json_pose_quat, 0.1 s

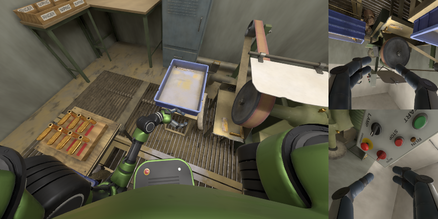R 20 -1016 1138, 51 -86 0, 60 36 71, 40, tips 0 -29 145, 12 28 147, -12 28 147. L 391 -142 694, -6 -94 -35, 100 -5 -4, 51, tips 0 35 145, 12 -34 147, -12 -33 146. Base. Head -4 58. Camera 99 -8 1284, 53 -4 -85, -7 -100 0
{"right": {"position": [0.020, -1.016, 1.138], "rotation": [0.702, 0.558, 0.434, -0.085], "gripper": 0.040, "thumb": [0.000, -0.029, 0.145], "index": [0.012, 0.028, 0.147], "middle": [-0.012, 0.028, 0.147]}, "left": {"position": [0.391, -0.142, 0.694], "rotation": [0.382, 0.588, 0.573, -0.424], "gripper": 0.051, "thumb": [0.000, 0.035, 0.145], "index": [0.012, -0.034, 0.147], "middle": [-0.012, -0.033, 0.146]}, "base": [0.000, 0.000, 0.000], "head": [-0.070, 1.012]}

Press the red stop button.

{"done": true}
